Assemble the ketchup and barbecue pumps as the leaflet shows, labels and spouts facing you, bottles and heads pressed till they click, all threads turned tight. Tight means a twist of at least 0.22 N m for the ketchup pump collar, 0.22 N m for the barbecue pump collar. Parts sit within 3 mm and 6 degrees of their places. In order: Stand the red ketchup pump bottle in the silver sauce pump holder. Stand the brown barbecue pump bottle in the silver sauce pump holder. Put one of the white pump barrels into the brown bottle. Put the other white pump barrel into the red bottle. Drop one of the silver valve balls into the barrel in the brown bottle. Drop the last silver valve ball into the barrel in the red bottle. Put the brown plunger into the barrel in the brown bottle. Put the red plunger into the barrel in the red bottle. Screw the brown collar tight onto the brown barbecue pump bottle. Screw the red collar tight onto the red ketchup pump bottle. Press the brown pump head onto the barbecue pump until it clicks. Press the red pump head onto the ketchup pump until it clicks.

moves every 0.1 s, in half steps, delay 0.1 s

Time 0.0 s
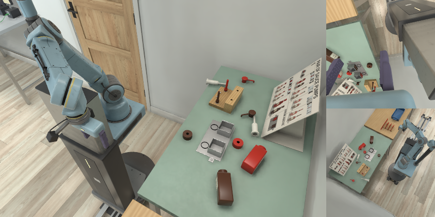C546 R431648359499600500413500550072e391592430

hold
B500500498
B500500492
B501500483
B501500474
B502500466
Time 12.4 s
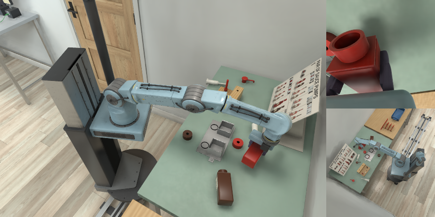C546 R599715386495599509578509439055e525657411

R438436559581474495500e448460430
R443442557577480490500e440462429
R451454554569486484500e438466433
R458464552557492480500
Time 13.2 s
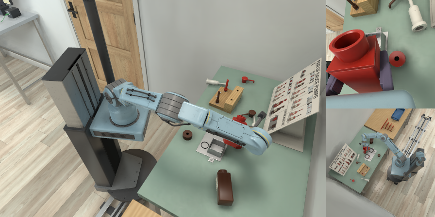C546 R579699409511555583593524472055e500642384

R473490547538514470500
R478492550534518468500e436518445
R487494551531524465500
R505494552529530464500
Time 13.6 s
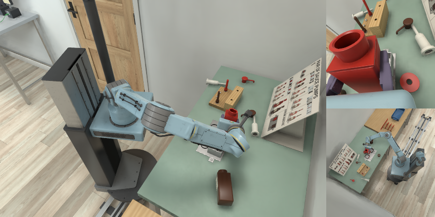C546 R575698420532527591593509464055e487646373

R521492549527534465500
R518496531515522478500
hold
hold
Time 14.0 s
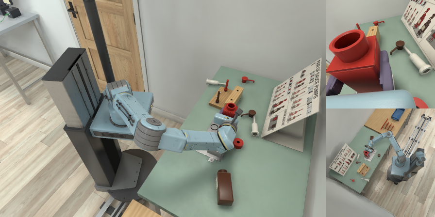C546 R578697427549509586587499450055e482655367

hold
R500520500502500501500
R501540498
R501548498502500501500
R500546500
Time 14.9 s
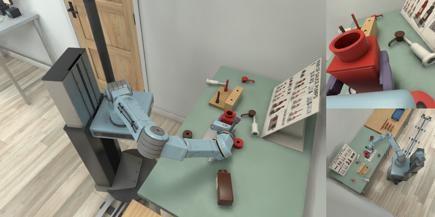C546 R578710427549508587587500451055e484666365

R500526500e503518499
R500524500e503516499
Re501514498
hold
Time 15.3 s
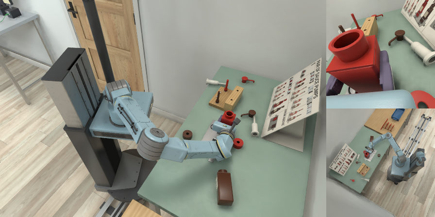C546 R578710427549508587587501451055e484667365

R500522500
R500510500
R500500500
R500498500
hold
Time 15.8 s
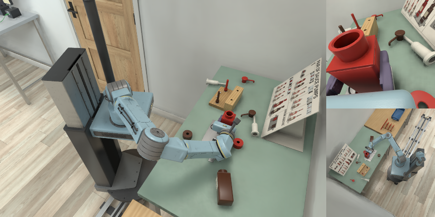C546 R578710427549508587587501451055e484667365

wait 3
R503500499499500497513
hold
hold
R500502500498500499500
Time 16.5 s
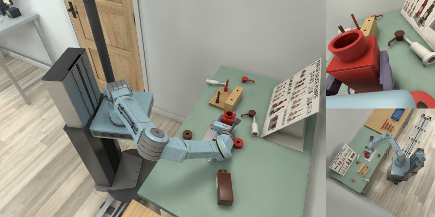C546 R579710426549508587587500450064e484667365

hold
R503500497
R504490491
R490458470
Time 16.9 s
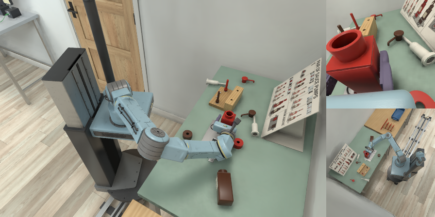C546 R579710426549508587587500450068e484667365

R477430454
R479446466
R493482491
hold
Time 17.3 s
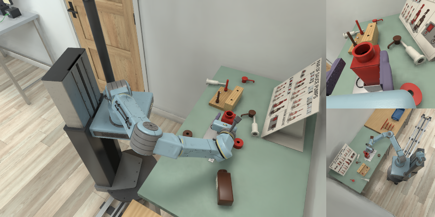C546 R576699419549509586587500450068e479657365

hold
R493488469476492512504e502444518
R486476438452486524500e508388544
R480476419440484528500
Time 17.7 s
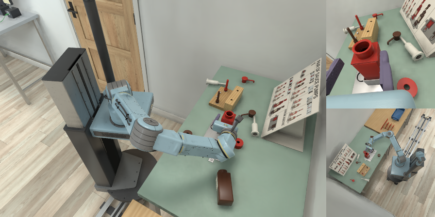C546 R575697414545522587589499454072e479653366

R480496408439484530500
R481506396435482528500
R478508392432482525500
R477512390430482524500
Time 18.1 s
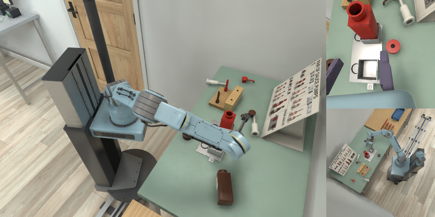C546 R569697391523571566595499468072e486630381

R478516388427482523500e533476543
R479526389423482521500
R479542399424482517500
R485556417428482514500
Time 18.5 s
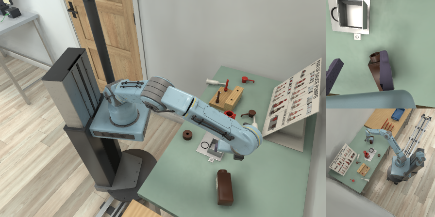C546 R565701371506596528598500479072e491627388

R488566433432484510500
R493554457450488506500
R497524480475494503500
R500504496
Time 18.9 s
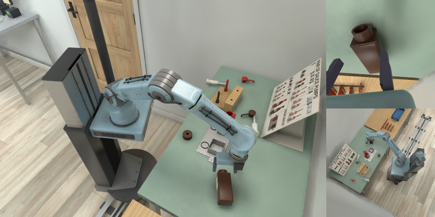C546 R563713358499599487600500490072e498625396

hold
hold
R503538499
R503572499
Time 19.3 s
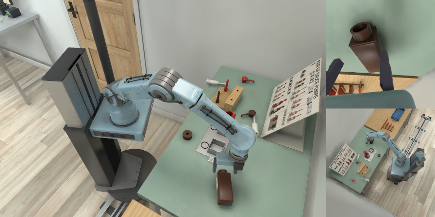C546 R563715358499599486600500490072e499626396

R502580501e517540483
R497558501e510530485
R491534501e504514491
R489518500e500502496
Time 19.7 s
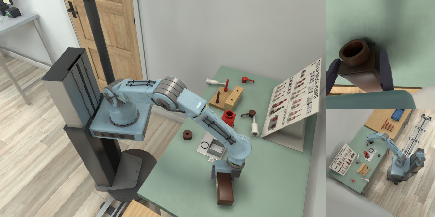C546 R563728358499599486600500490072e501632393

Re496498499
R497500501
hold
R500500500500500500476
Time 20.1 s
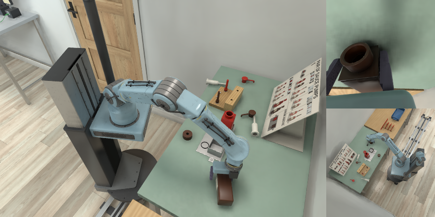C546 R561729358499599486600500490072e501632393

hold
hold
hold
hold
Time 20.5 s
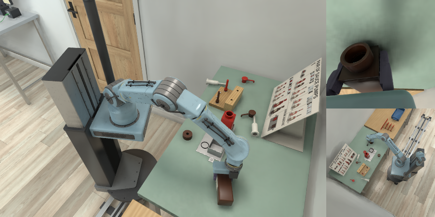C546 R561729358499599486600500490055e501632393

hold
hold
R500500500500500500490
hold
hold
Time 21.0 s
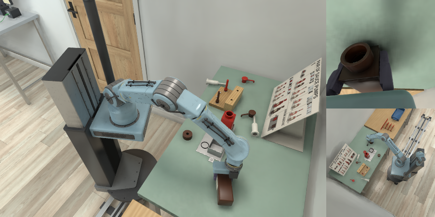C546 R561729358499599486600500490055e501632393

hold
hold
R500466500
R501432503503500499500
R500424517523506496500
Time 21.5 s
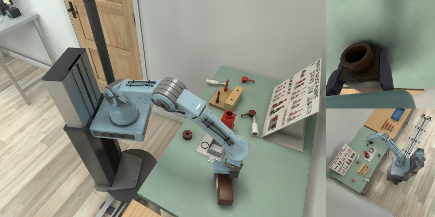C546 R562727358499599486600500490055e500631393

R499436530547512495500
R499440536559514493500
R499436540562516490500e457514451
R501434541563516486500
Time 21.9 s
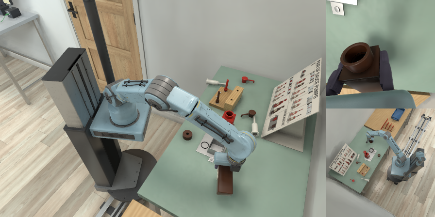C546 R561710365504598519598500481055e491628386

R502432544567518481500
R501438558573518479500
R500448571577520474500
R500466577576520472500e432534443
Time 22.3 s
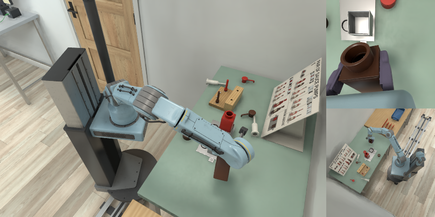C546 R562697377522575563595500467055e480631376

R499478584572520470500e433546441
R499486585568518469500e437562441
R498488577562518468500
R497492546540512479500
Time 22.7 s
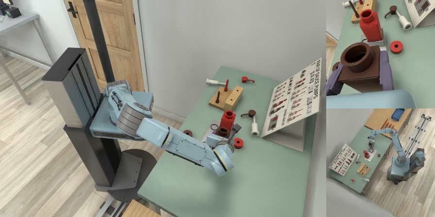C546 R562692395545527585589499454055e466643364

hold
R500500504503500499500
hold
R499504502
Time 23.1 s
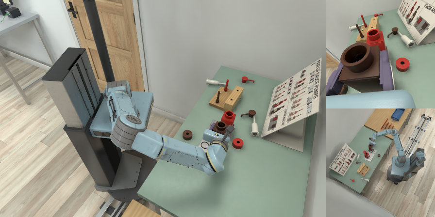C546 R562691398549514586587499450055e465646363

R500522500
R502540501
R502548501
R500548500
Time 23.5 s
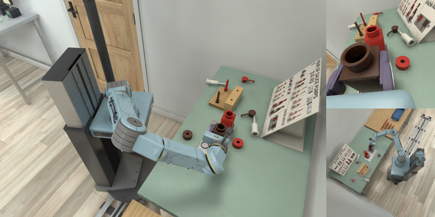C546 R562697399549514586587499450055e466651361

R500540500
R502534501
R502530501
R502524501
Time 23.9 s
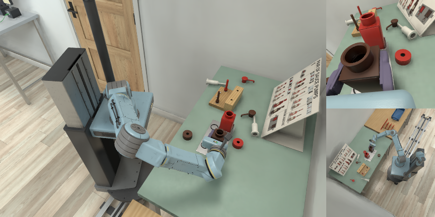C546 R562705399549514586587500450055e468656360

R500526500
hold
hold
R500510500
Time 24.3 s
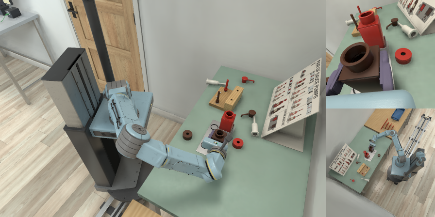C546 R562705398549514586587501451055e468656361

R500500500
R500496500
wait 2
R502498501
R503500499496500499513
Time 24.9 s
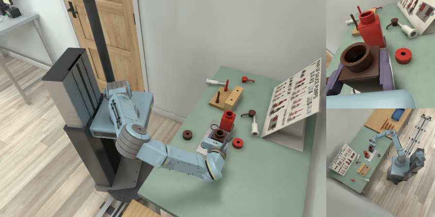C546 R562705398549514586587501451055e468656361

hold
hold
hold
hold
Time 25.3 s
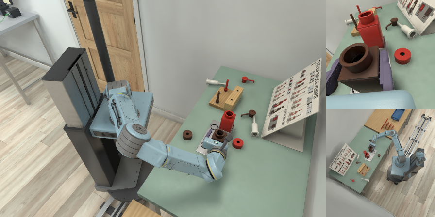C546 R562705398549514586587500451068e468655361

R503500497
R506490491
R491456473e481482499
R476428456e465460501
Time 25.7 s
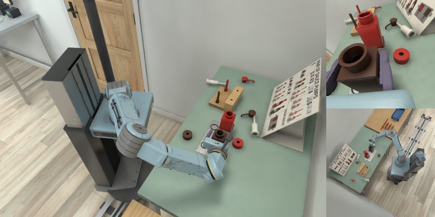C546 R563703397549515586587500451068e467653361

R479448466
R494482489
R502500501
hold
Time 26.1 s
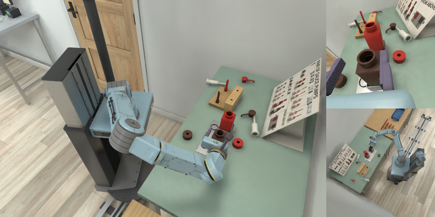C546 R560694391549515586587500450068e464649361

R503496503497498497478
R514476514472482483500
R526454527449464467500
R534446535439456459500
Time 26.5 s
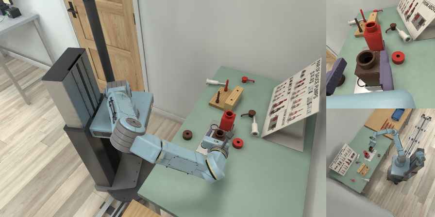C546 R561692392545519587589491456060e466647363

R535446535440452457500
R536450534442448456500
R540458535445444455500
R545470539447440453500
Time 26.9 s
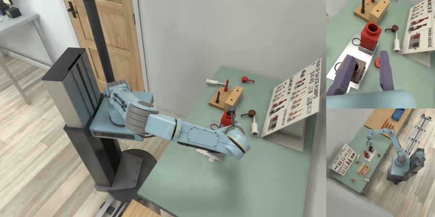C546 R568680400524548584587451502046e478637372

R550484543451438455500
R552504542454434454500
R551520539456432455500
R544540535456430455500
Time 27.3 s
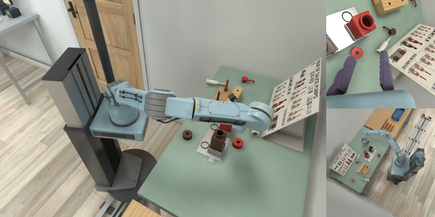C546 R580677409507574567545438565046e498635387

R537556527457426457500e544516535
R529570518459424458500
R527578513460424460500
R525578514461422463500
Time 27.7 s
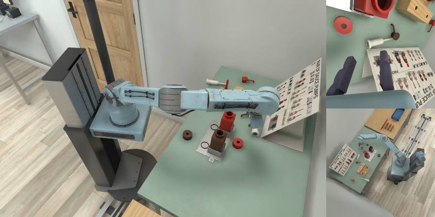C546 R588690414503591542481459589046e506638394

R525580514461420463500
R526582515461418463500
R526578515460418465500e516520504
R526576515460418469500e516522504
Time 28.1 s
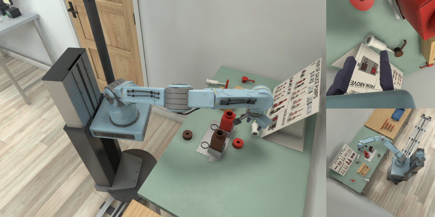C546 R593704417509598520430492571046e509640396

R525574514462422472500e515520506
R515548510475450482500
hold
hold
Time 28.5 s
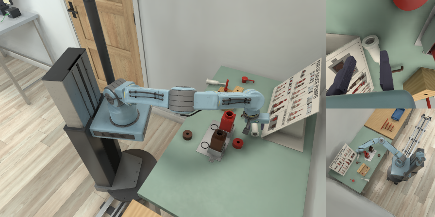C546 R598718420522598502405521523046e512644397

hold
hold
hold
R508538497
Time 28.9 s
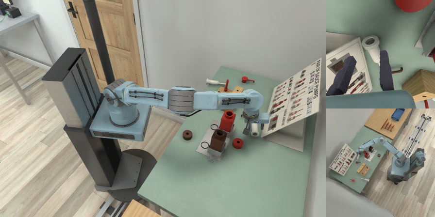C546 R598718420522597502405521524046e512644397

R513572494
R515570495
R512536498
R507516498
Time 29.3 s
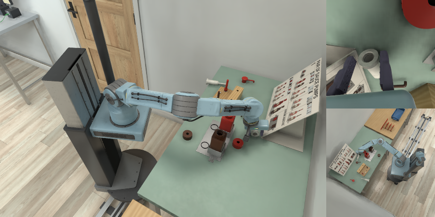C546 R601730419522598503405521524046e515651397

hold
R500500500
R499500502500500500483
R500500500
hold
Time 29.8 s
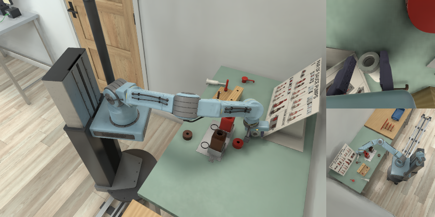C546 R601731419522597503405521524046e516652398

hold
hold
hold
hold
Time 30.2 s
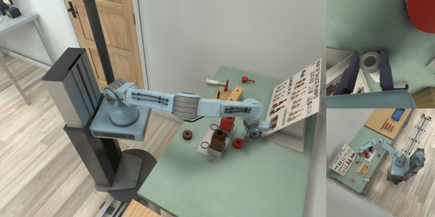C546 R601731419522598503405521524036e516652398

R500500500500500500490
hold
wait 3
R491476468
R482450441504506501500e468478468
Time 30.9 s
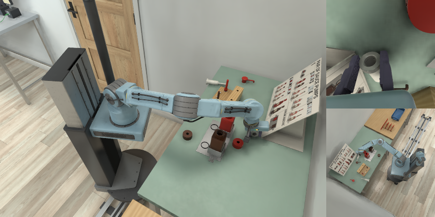C546 R601731418522598503405521524036e515651397

R478430453518538509500e470476473
R479424483533572520500
R479416498541586527500
R479416498542588529500
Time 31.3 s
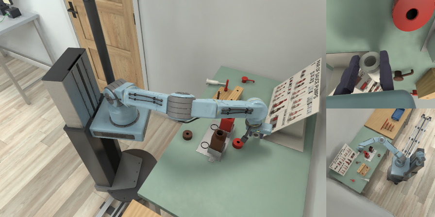C546 R597718410517598510415510552036e510647393

R481416499541586531500
R480414501543586534500e483482493
R480414501543584534500e481486488
R481416499542582536500
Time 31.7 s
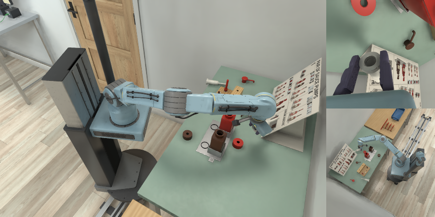C546 R592697410509593535474468591036e506640392

R483414500545580539500
R484412498547578540500
R484414498548574541500
R482414497548570541500e462482476
